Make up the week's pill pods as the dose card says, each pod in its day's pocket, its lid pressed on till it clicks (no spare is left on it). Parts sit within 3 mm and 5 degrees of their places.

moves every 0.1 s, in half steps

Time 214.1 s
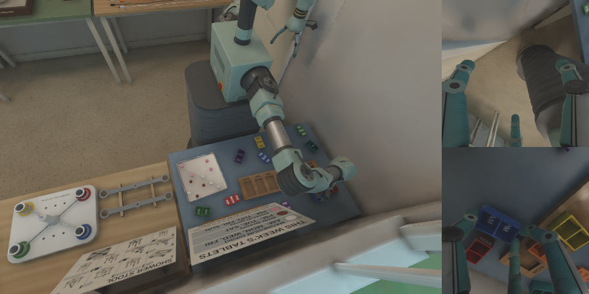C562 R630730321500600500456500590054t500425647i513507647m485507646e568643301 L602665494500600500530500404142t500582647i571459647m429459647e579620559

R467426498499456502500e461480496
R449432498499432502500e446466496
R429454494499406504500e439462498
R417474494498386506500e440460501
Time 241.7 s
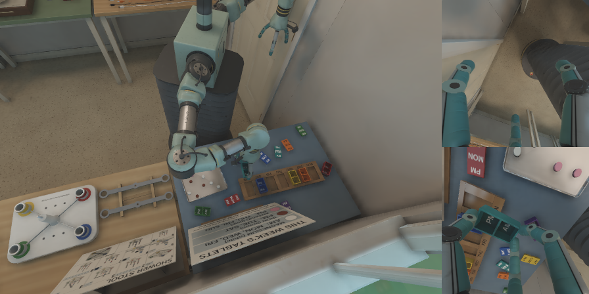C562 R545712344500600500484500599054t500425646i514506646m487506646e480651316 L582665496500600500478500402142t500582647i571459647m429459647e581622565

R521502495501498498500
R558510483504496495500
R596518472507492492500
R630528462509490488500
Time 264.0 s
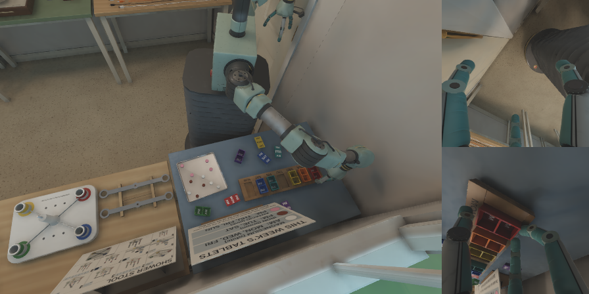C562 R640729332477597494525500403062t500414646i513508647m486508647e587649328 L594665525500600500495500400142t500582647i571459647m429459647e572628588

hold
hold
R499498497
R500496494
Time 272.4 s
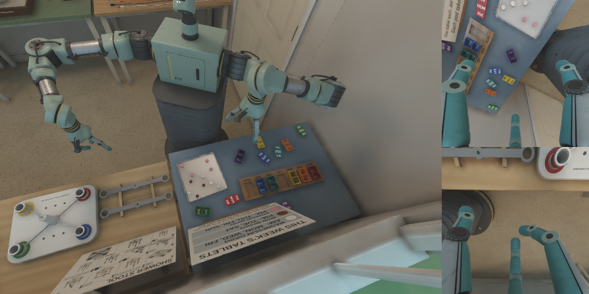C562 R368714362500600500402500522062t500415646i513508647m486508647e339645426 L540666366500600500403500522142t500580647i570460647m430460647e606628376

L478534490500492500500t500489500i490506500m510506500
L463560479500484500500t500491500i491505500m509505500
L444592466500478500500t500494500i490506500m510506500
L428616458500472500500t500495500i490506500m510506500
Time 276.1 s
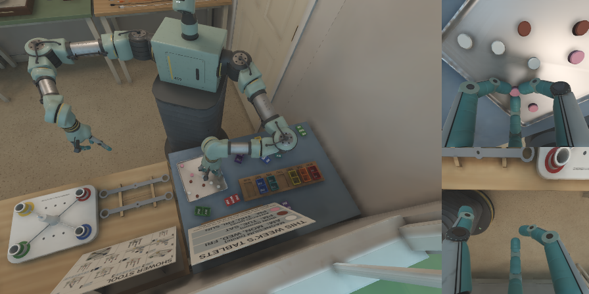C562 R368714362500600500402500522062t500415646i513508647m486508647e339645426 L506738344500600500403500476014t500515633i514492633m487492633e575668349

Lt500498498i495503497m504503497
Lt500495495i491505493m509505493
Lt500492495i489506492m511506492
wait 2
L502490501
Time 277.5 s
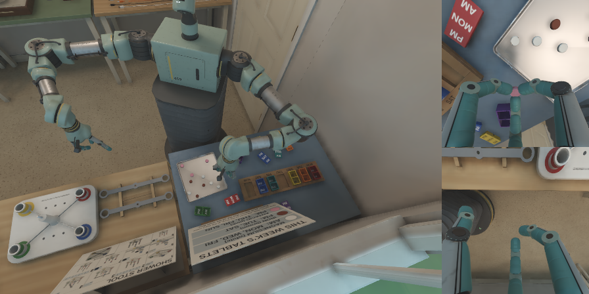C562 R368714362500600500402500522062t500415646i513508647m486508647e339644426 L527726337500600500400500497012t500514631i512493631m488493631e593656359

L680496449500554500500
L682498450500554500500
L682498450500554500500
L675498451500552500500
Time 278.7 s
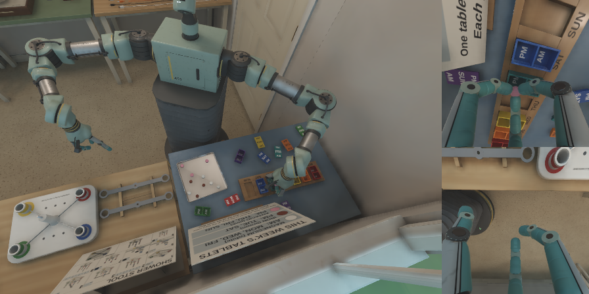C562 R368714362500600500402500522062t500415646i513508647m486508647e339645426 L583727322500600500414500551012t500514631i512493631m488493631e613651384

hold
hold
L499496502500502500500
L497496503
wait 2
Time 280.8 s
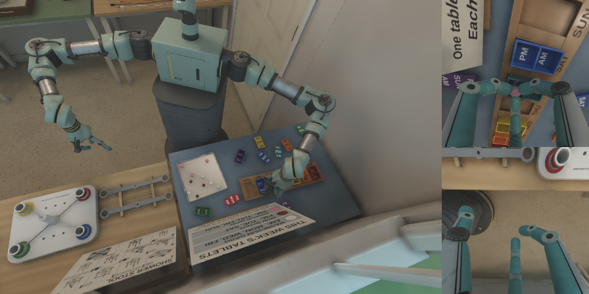C562 R368714362500600500402500522062t500415646i513508647m486508647e339645426 L583730322500600500414500552012t500514631i512493631m488493631e612651383

Lt500502500i502499500m498499500
Lt500503499i503498499m497498499
Lt500503499
hold
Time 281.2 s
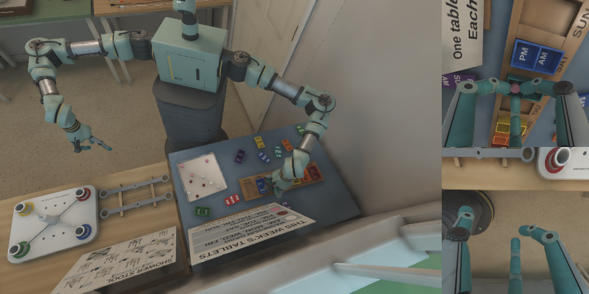C562 R368714362500600500402500522062t500415646i513508647m486508647e339645426 L583730322500600500414500552019t500517631i515491631m485491631e612651383

Lt500502501i502499501m498499501
L499494502
L499484502t500501501i501499501
L499470502t500501501m499499501
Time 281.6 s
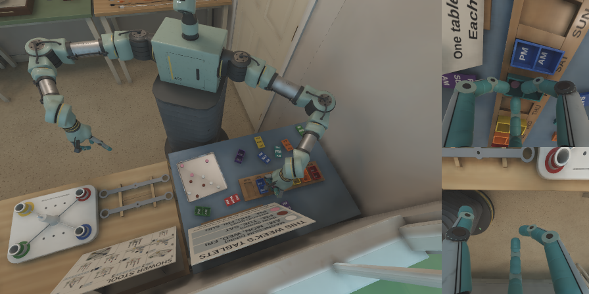C562 R368714362500600500402500522062t500415646i513508647m486508647e339645426 L583730322500600500414500552022t500519632i517491632m483491632e612651383

L499462502
L499460502
L499470502
hold
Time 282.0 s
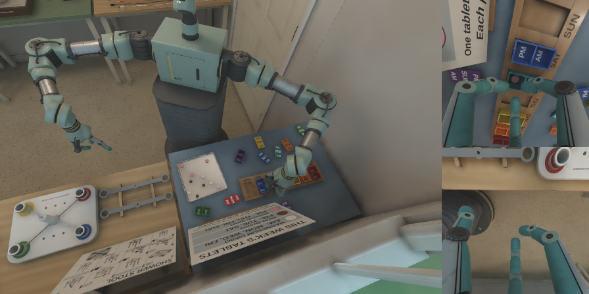C562 R368714362500600500402500522062t500415646i513508647m486508647e339645426 L583724322500600500414500552023t500520633i517490632m483490633e613650384

hold
hold
hold
L492498503
L481498504
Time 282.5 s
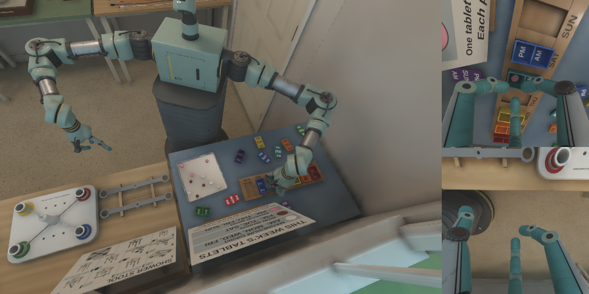C562 R368714362500600500402500522062t500415646i513508647m486508647e339645426 L583724322500600500414500552024t500520633i517490632m483490633e613650384

L451498505500502500500
L418498507500506500500e478496462
L379498509500510500500
L350498511500512500500
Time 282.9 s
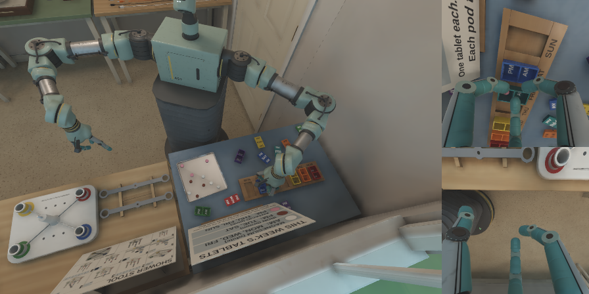C562 R368714362500600500402500522062t500415646i513508647m486508647e339644426 L569724322500600500416500554024t500520633i517490632m483490633e610650380

L330500512500512500500
L323500516500512500500
L318500516500514500500
L318500516500514500500
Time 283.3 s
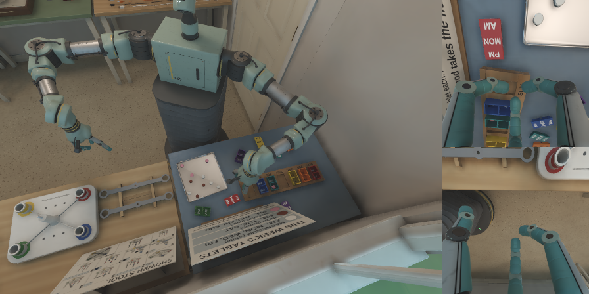C562 R368714362500600500402500522062t500415646i513508647m486508647e339644426 L541724324500600500420500560024t500520633i517490632m483490633e599651365

L318500516500514500500e382510399
L318500516499514502500e370508403
L316500516499514502500
L318502516499514502500
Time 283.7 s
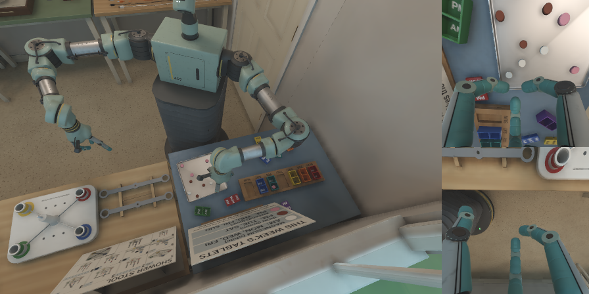C562 R368715362500600500402500522062t500415646i513508647m486508647e339644426 L515725325500600500424500566024t500520633i517490632m483490633e580652349

L327508515500514500500
L341518514499512502500
L371534513499510502500
L407542509
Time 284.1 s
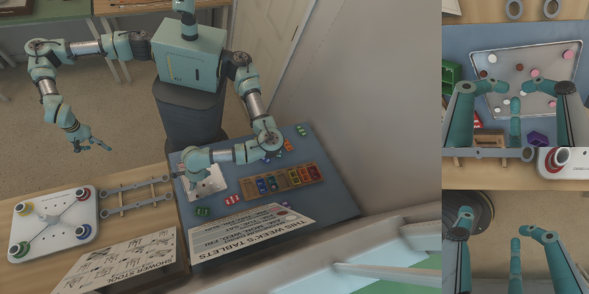C562 R367715362500600500402500522062t500415646i513508647m486508647e339645426 L487728327500600500430500571024t500520633i517490632m483490633e557655339

L446538507499504502500
L475528503
L493514502
L499506502
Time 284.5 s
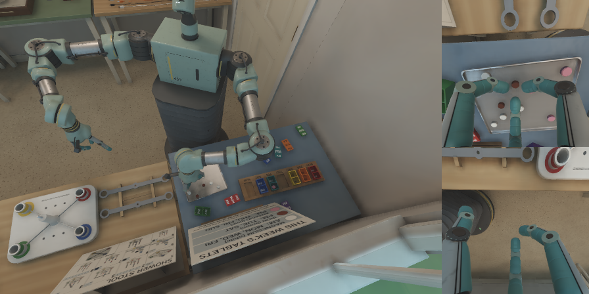C562 R367714362500600500402500522062t500415646i513508647m486508647e339645426 L482733327500600500430500572024t500520633i517490632m483490633e550659338

hold
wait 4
L504498501
L506498502
hold
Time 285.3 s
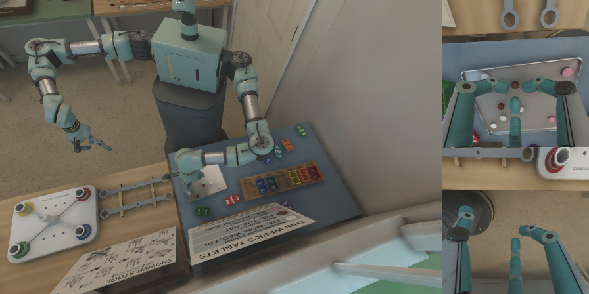C562 R367714362500600500402500522062t500415646i513508647m486508647e339645426 L482733327500600500430500572024t500520633i517490632m483490633e550659338

hold
hold
hold
L502504501
L504512500
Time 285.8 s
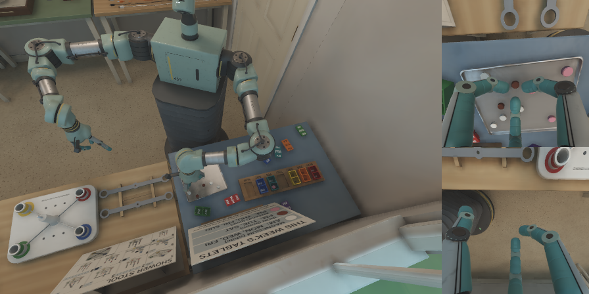C562 R367714362500600500402500522062t500415646i513508647m486508647e339645426 L482734327500600500430500572024t500520633i517490632m483490633e550659338

L504520500
L504524501
L502522501
L501518503
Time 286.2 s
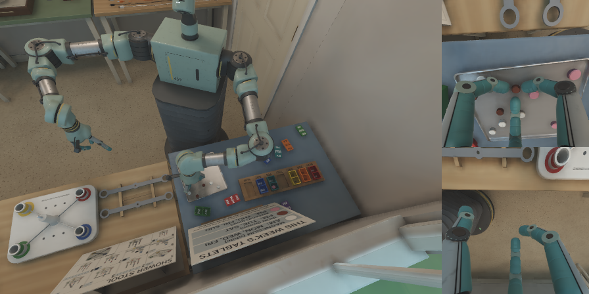C562 R367714362500600500402500522062t500415646i513508647m486508647e339645426 L482738327500600500430500572024t500520633i517490632m483490633e550662339

hold
L502504501
hold
hold
Lt500496500i497502500m503502500
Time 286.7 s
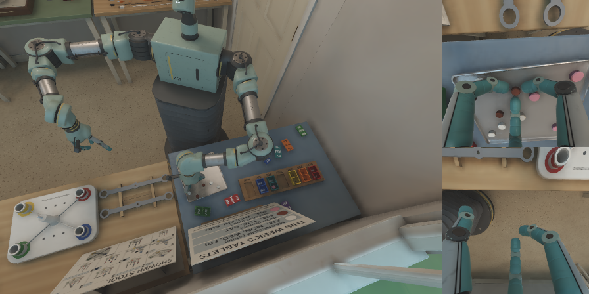C562 R367714362500600500402500522062t500415646i513508647m486508647e339645426 L482738327500600500430500572023t500520632i517490632m483490632e550662339

Lt500495500i496502500m504502500
hold
Lt500496500i496502500m504502500
Lt500497501i496502501m504502501
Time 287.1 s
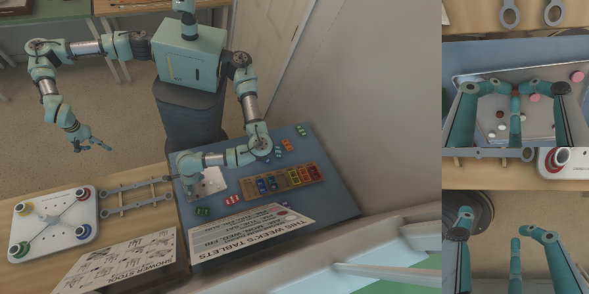C562 R367714362500600500402500522062t500415646i513508647m486508647e339645426 L482739327500600500430500572014t500515632i513492632m487492632e550663339

Lt500497501
Lt500500499i499501499m501501499
Lt500497497i494504495m506503495
Lt500494494i490506491m510506491
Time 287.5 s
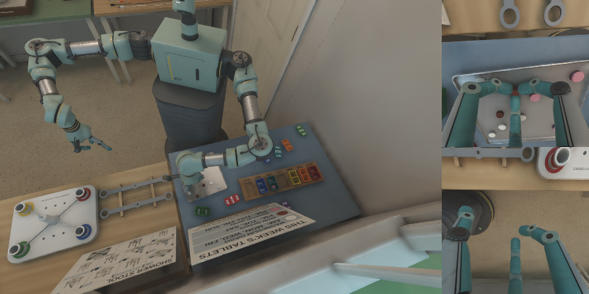C562 R367714362500600500402500522062t500415646i513508647m486508647e339645426 L482739327500600500430500572010t500513632i511494632m488493632e550662339

Lt500493495m510506492
hold
Li491505494m509505494
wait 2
L501490503
L504478501
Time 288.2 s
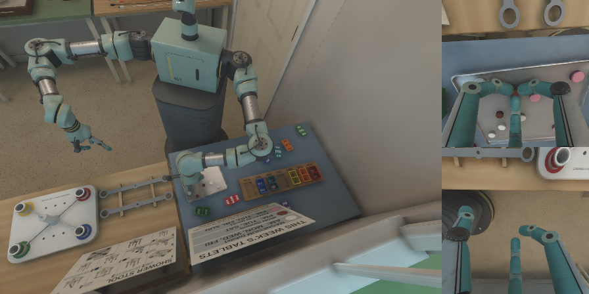C562 R367714362500600500402500522062t500415646i513508647m486508647e339645426 L482738327500600500431500572009t500513631i511494631m489494631e550663339

L513452501
L529432498
L562430494
L598442490
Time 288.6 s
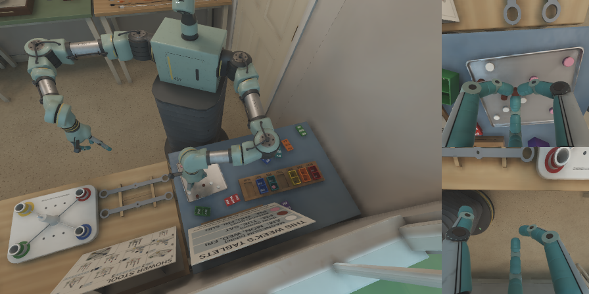C562 R367714362500600500402500522062t500415646i513508647m486508647e339645426 L487729327500600500431500572009t500513631i511494631m489494631e554657339

L634462487
L658480485
L672490482
L678496482
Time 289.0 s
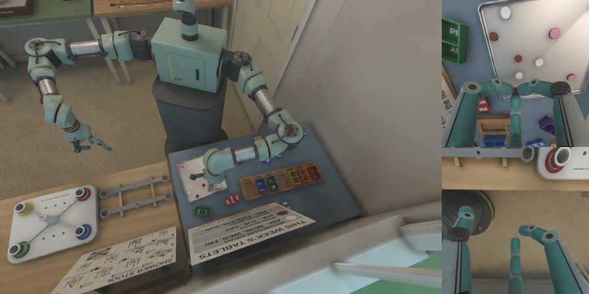C562 R368714362500600500402500522062t500415646i513508647m486508647e339645426 L512726324499600500430500572009t500513631i511494631m489494631e574652346

L678498482
L678498482
L678498482
L678498482
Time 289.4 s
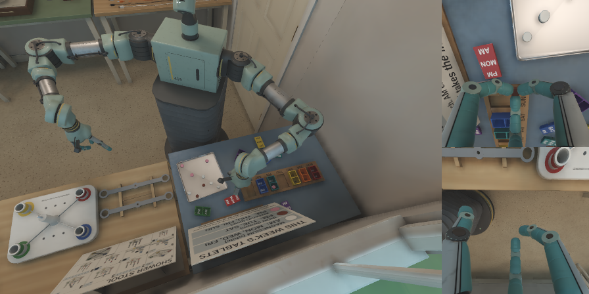C562 R368714362500600500402500522062t500415646i513508647m486508647e339645426 L540726321499600500431499572009t500513631i511494631m489494631e594650360

L671498484
L656498484
L625500488
L591502492
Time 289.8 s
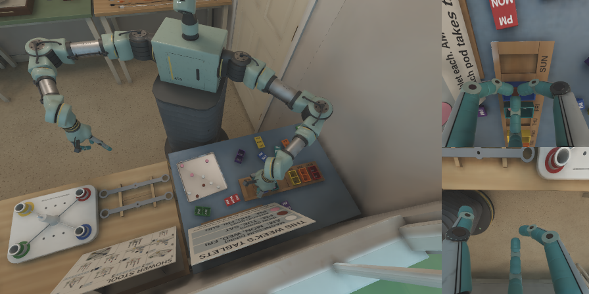C562 R368714362500600500402500522062t500415646i513508647m486508647e339645426 L564726319499600500431499572009t500513631i511494631m489494631e605649372

L553504495
hold
hold
L503498503
L501498503
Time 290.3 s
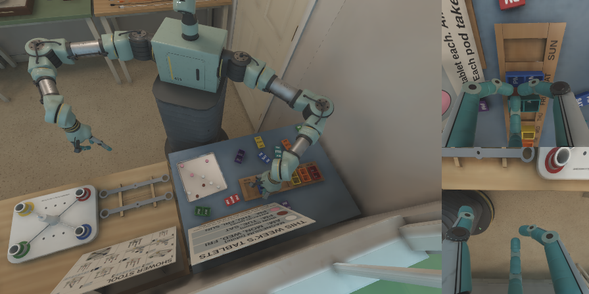C562 R368714362500600500402500522062t500415646i513508647m486508647e339645426 L569727318500600500431500572009t500513631i511494631m489494631e607650375

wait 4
L497496503
hold
hold
hold
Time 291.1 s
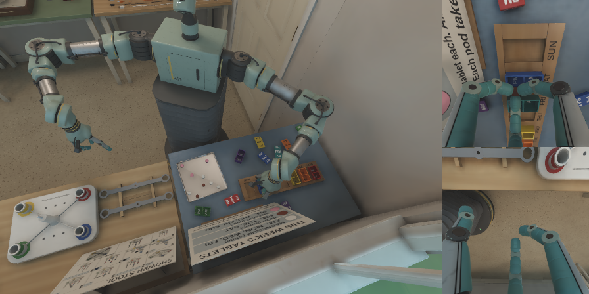C562 R368714362500600500402500522062t500415646i513508647m486508647e339645426 L569727318500600500431500572009t500513631i511494631m489494631e607650375

L499498502
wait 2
L499500502
L500504500
L500510500
L499514502
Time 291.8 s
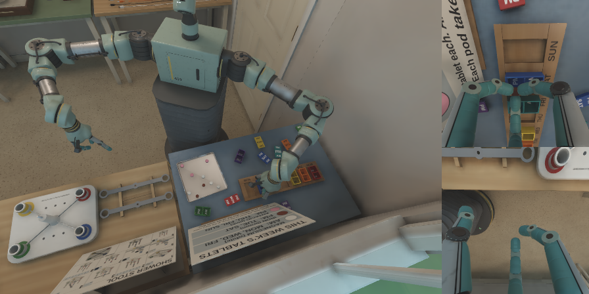C562 R368714362500600500402500522062t500415646i513508647m486508647e339645426 L569728318500600500430500572009t500513631i511494631m489494631e607650374

L499512502
L499510502
hold
hold
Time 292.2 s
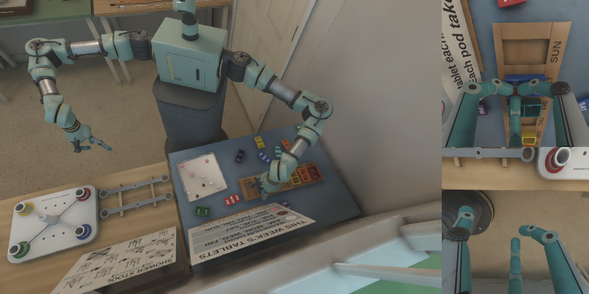C562 R368714362500600500402500522062t500415646i513508647m486508647e339645426 L569730318500600500431500572009t500513631i511494631m489494631e607651374

hold
hold
Lt500497498i495502497m505503497
Lt500501500i499500500m501500500
Lt500502500i501499500m499499500
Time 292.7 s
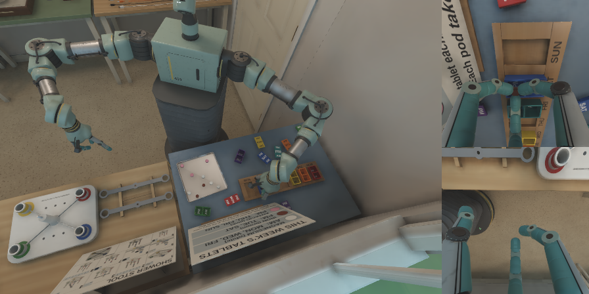C562 R368714362500600500402500522062t500415646i513508647m486508647e339645426 L569730318500600500430500572011t500514631i511494632m488493632e607651374

Lt500503500i502499500m498499500
Lt500503499i503498499m497498499
Lt500503500i503498500m497498500
Lt500503500i504498500m497498500
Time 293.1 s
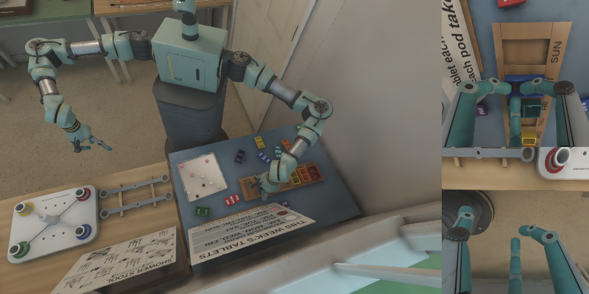C562 R368714362500600500402500522062t500415646i513508647m486508647e339645426 L569730318500600500430500572018t500517631i514492631m485491631e607651374

Lt500503501i503498501m497498501
Lt500502501m498499501
hold
L499490502t500501501
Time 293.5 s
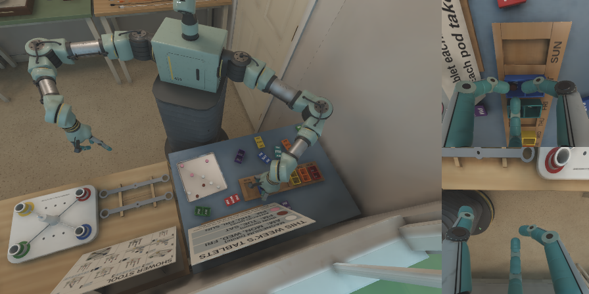C562 R368714362500600500402500522062t500415646i513508647m486508647e339645426 L569730318500600500430500572023t500520632i517490632m483490632e607651374

L499478502
L501466503i501500501
L501460503
L501464503
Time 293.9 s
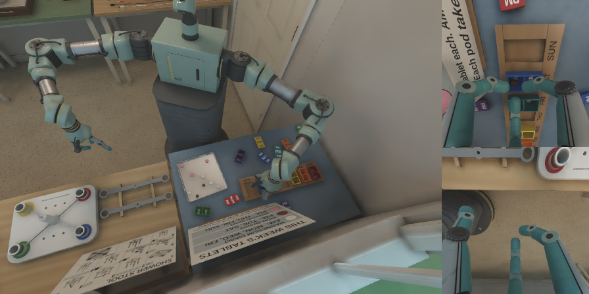C562 R368714362500600500402500522062t500415646i513508647m486508647e339645426 L569725318500600500430500572024t500520633i517490633m483490632e607649375

L499476502501500498500
L499488502
hold
hold
L495498502500502500500
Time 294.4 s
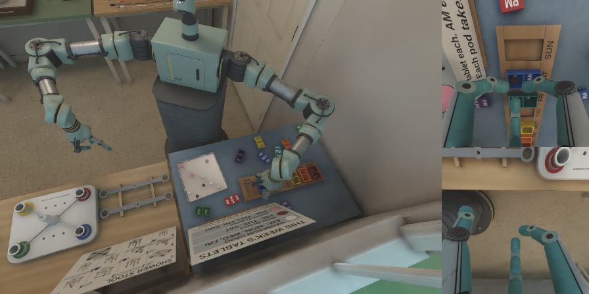C562 R368714362500600500402500522062t500415646i513508647m486508647e339645426 L569724318500600500430500572024t500520633i517490633m483490632e607649375

L484498502500504500500
L457498507500512500500
L426500510500520500500
L388500513500532500500
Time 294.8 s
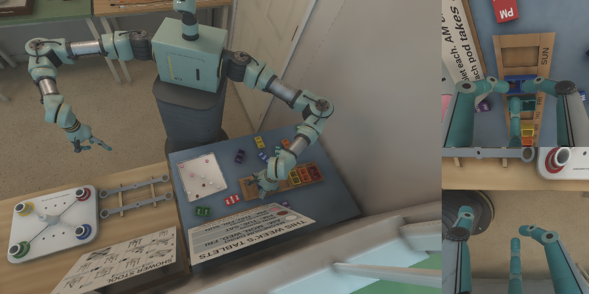C562 R368714362500600500402500522062t500415646i513508647m486508647e339645426 L563724318500600500434500575024t500520633i517490633m483490632e605649372

L359502515500540500500
L337502517499546502500
L329504521499548502500
L336512521499546502500
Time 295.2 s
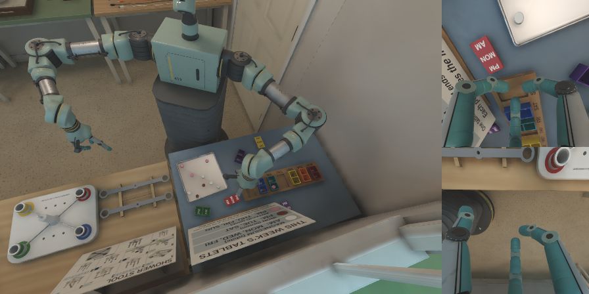C562 R368714362500600500402500522062t500415646i513508647m486508647e339645426 L540725320500600500454500589024t500520633i518490633m483490632e595649361

L349522520500542500500
L380534516500534500500
L412542511499526502500
L450538507
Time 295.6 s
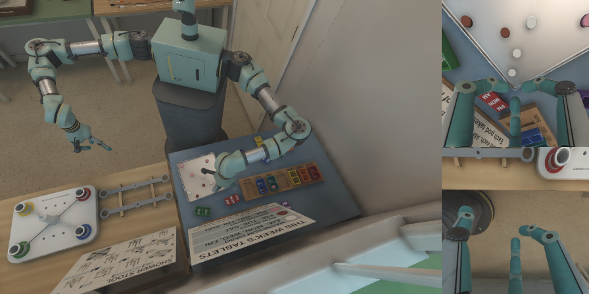C562 R367714362500600500402500522062t500415646i513508647m486508647e339645426 L518729322501600500473500596024t500520633i518490633m483490632e581652350

L477526504
L492514503
hold
hold
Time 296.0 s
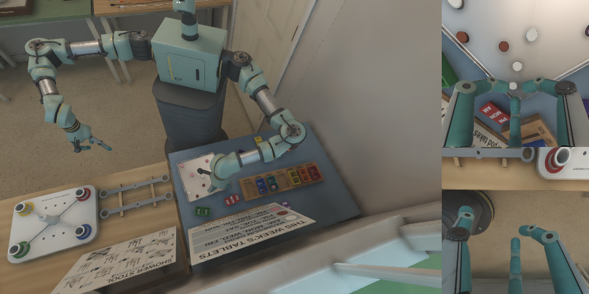C562 R368714362500600500402500522062t500415646i513508647m486508647e339645426 L515733323500600500476500597024t500520633i518490633m483490632e578655348

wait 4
L504498501
hold
L504498501
hold
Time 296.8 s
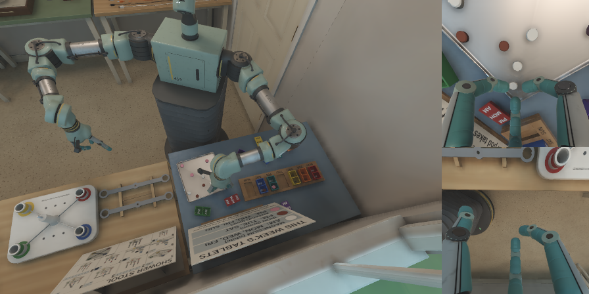C562 R368714362500600500402500522062t500415646i513508647m486508647e339645426 L515733323500600500475500597024t500520633i518490633m483490632e578655349

hold
L501504503
L501512503
L501520503
L501524503
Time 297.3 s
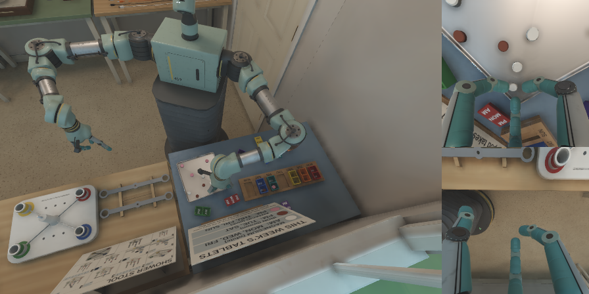C562 R368714362500600500402500522062t500415646i513508647m486508647e339645426 L515735323500600500475500597024t500520633i518490633m483490632e578656349

L501522503
L502518501
hold
hold
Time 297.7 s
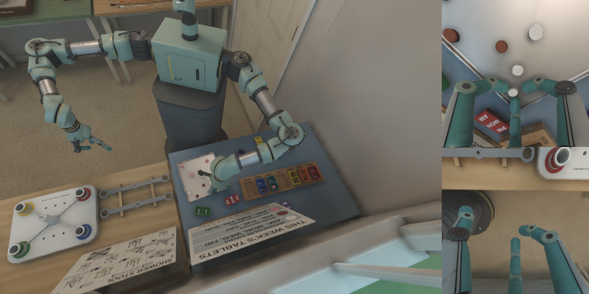C562 R368714362500600500402500522062t500415646i513508647m486508647e339645426 L515738323500600500475500597024t500520633i517490633m483490632e578658348

hold
Lt500495500i496502500m503502501
Li495502500m504502501
Lt500495500m504502500
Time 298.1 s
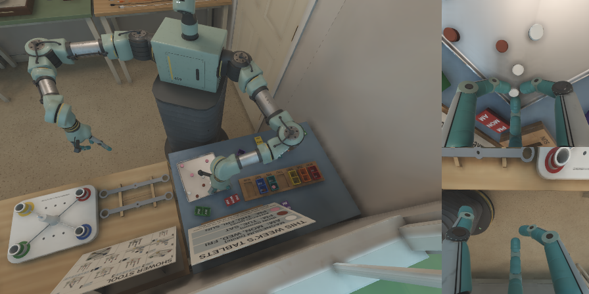C562 R368714362500600500402500522062t500415646i513508647m486508647e339645426 L516738322500600500475500597019t500517633i515492633m484491633e578657348

L499502504500502500500t500496500i495502500m505502500
L499502504t500496500i498501500m503501500
Lt500496500i500500499m501500500
Lt500501500i499501499m502500499
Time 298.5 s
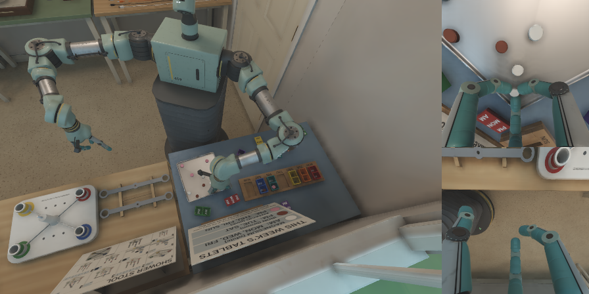C562 R368714362500600500402500522062t500415646i513508647m486508647e339645426 L515738323500600499476501597013t500512633i513492633m485492633e577657348

Lt500498498i494504496m506503496
Lt500495496i489506493m511506493
Lt500492494i487507491m513507491
Lm512506492
